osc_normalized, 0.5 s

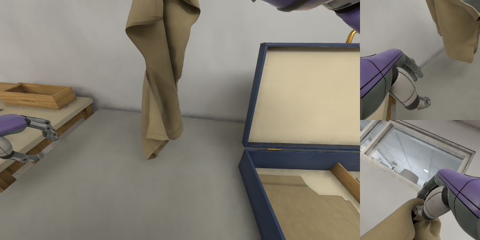R 617 77 621, 79 22 -57, 55 15 82, 3, tips 16 41 123, 21 60 124, 4 59 125, -13 56 122. L 437 376 252, 32 -12 -94, -89 31 -34, 45, tips 15 -17 124, 21 -77 125, 4 -77 125, -12 -77 122. Base. Head 3 36. Camera 184 5 536, 81 4 -59, 5 -100 0

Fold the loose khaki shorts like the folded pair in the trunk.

[0.000, 0.000, 0.000, 0.000, 0.000, 0.000, 1.00, 0.000, 0.000, 0.000, 0.000, 0.000, 0.000, 0.000, 0.000, 0.000, 0.000, 0.000, 0.000, 0.000, 0.000, 0.000, 0.000, 0.000, 0.000, 0.05, 0.000, 0.000, 0.000, 0.000, 0.000, 0.000, 0.000, 0.000, 0.000, 0.000, 0.000, 0.000, 0.000, 0.000, 0.000, 0.000, 0.000]
